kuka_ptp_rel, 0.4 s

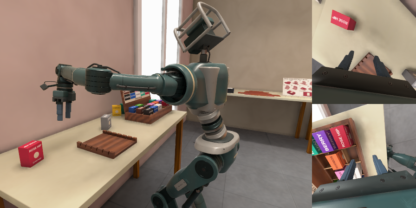R joints 116 59 -116 105 -79 83 118, 446 -301 151, 0 -1 -100, -97 -25 0, 51. L joints 107 73 -104 80 -93 97 46, 447 529 163, -5 13 -99, 64 -76 -14, 59. Torso joints 347. Base. Camera -369 848 405, 62 -75 -22, -77 -64 2

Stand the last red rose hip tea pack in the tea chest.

R: PTP_REL {A1 -0.05, A2 0.02, A3 -0.02, A4 0.01, A5 -0.04, A6 -0.06, A7 0.00}
L: PTP_REL {A1 0.61, A2 -0.28, A3 -1.57, A4 -5.79, A5 -1.43, A6 -0.61, A7 11.12}
